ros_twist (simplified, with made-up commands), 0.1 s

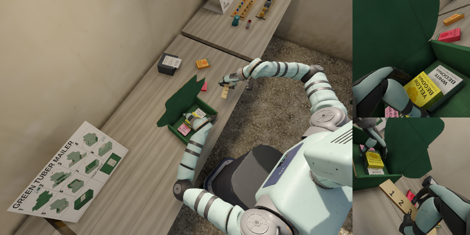R 494 -252 140, -1 0 -100, 91 42 0, 14, tips 14 21 90, 15 57 91, 5 38 53. L 524 -4 45, 0 -20 -98, -100 1 0, 75, tips 13 5 105, 18 -83 106, 4 -83 106. Base. Camera 309 301 937, 30 -26 -92, -72 -69 -4

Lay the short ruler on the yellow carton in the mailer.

right_twist: {linear: {x: -0.005, y: 0.215, z: -0.004}, angular: {x: -0.01, y: 0.02, z: -0.39}}
right_gripper: {position: 0.000}
right_thumb: {thumb_x: 0.000, thumb_y: 0.000, thumb_z: 0.000}
right_index: {index_x: 0.000, index_y: 0.000, index_z: 0.000}
right_middle: {middle_x: 0.000, middle_y: 0.000, middle_z: 0.000}
left_twist: {linear: {x: 0.006, y: 0.012, z: 0.159}, angular: {x: 0.00, y: 0.00, z: 0.00}}
left_gripper: {position: 0.075}
left_thumb: {thumb_x: 0.000, thumb_y: 0.000, thumb_z: 0.000}
left_index: {index_x: 0.000, index_y: 0.000, index_z: 0.000}
left_middle: {middle_x: 0.000, middle_y: 0.000, middle_z: 0.000}
cmd_vel: {linear: {x: 0.000, y: 0.000}, angular: {z: 0.00}}
